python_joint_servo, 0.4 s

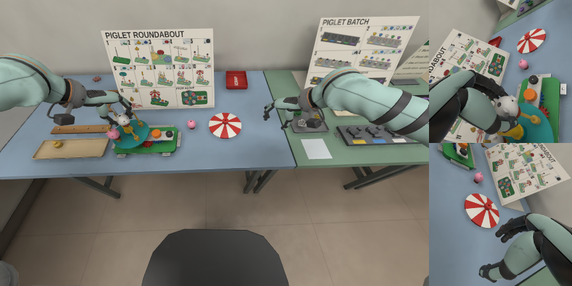R joints 61 73 -48 114 96 -65 27, 513 -196 122, 0 0 -100, 70 71 0, 51, tips 13 8 105, 20 71 105, 5 71 106. L joints 57 96 -44 121 108 -56 21, 477 284 171, 0 0 -100, -79 61 0, 28, tips 13 -17 104, 20 -58 106, 5 -57 105. Torso joints 191. Base. Head 1 46. Camera 171 2 516, 54 1 -84, 2 -100 0
right.servo_j([1.066, 1.268, -0.832, 1.986, 1.681, -1.138, 0.465])
right.gripper.move(0.051)
right.move_thumb(0.013, 0.008, 0.105)
right.move_index(0.020, 0.071, 0.105)
right.move_middle(0.005, 0.071, 0.106)
left.servo_j([0.992, 1.667, -0.770, 2.106, 1.892, -0.980, 0.365])
left.gripper.move(0.028)
left.move_thumb(0.013, -0.017, 0.104)
left.move_index(0.020, -0.058, 0.106)
left.move_middle(0.005, -0.057, 0.105)
torso.move(0.191)
base.move(0.000, 0.000, 0.000)
head.move(0.017, 0.803)

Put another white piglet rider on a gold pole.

right.gripper.move(0.050)
right.move_thumb(0.012, 0.008, 0.105)
right.move_index(0.020, 0.070, 0.105)
left.servo_j([0.974, 1.652, -0.780, 2.095, 1.890, -0.967, 0.360])
left.gripper.move(0.013)
left.move_thumb(0.013, -0.024, 0.103)
left.move_index(0.019, -0.052, 0.105)
left.move_middle(0.006, -0.055, 0.105)
